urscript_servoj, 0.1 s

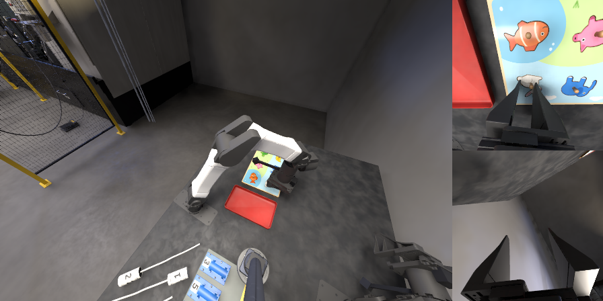R joints -50 -83 173 15 32 4, 267 -322 964, 98 14 -14, -10 96 28, 75. L joints 46 28 93 61 90 -51, 327 69 872, -2 1 -100, 99 -13 -2, 26. Camera -93 43 1495, 57 36 -73, 54 -84 0
servoj([-0.8766, -1.4483, 3.0169, 0.2608, 0.5664, 0.0632]) # right
rq_move(0) # right
servoj([0.8081, 0.4808, 1.6225, 1.0580, 1.5656, -0.8920]) # left
rq_move(165) # left

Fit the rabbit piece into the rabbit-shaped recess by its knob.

servoj([0.8040, 0.4746, 1.6068, 1.0865, 1.5642, -0.8736]) # left
